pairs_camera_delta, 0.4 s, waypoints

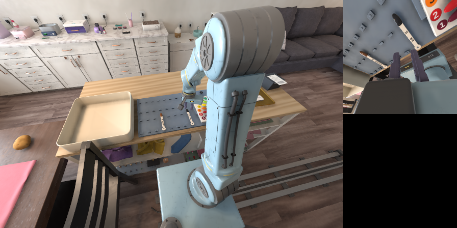R 87 -42 669, 0 63 78, 96 21 -17, 22. Camera 608, 0 -62 -78

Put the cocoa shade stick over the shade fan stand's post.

position x=-141 y=+61 z=+16 rotation rx=+0.0 ry=-16.3 rz=-20.3
